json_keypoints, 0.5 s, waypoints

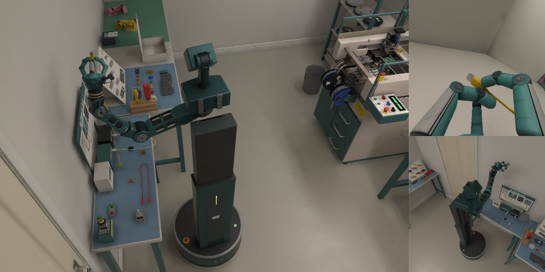R 216 457 1738, 83 -15 53, 54 1 -84, 23, tips 0 24 112, 15 9 135, -16 9 136. Base. Camera -1117 346 2606, 63 -19 -75, -30 -95 -1
{"arm": {"points": [115.9, 475.3, 1674.2, 204.1, 457.0, 1756.4, 227.5, 457.6, 1720.2], "thumb": [0.0, 23.9, 111.8], "index": [15.2, 8.8, 135.2], "middle": [-15.7, 9.0, 135.9]}, "base": [0.0, 0.0, 0.000]}

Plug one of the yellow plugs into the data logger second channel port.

{"arm": {"points": [172.0, 433.9, 1597.3, 262.1, 415.4, 1676.9, 283.4, 416.4, 1643.0], "thumb": [0.0, 23.7, 111.6], "index": [-14.9, -5.3, 98.9], "middle": [15.5, -6.1, 98.3]}, "base": [0.1, 0.0, 0.000]}
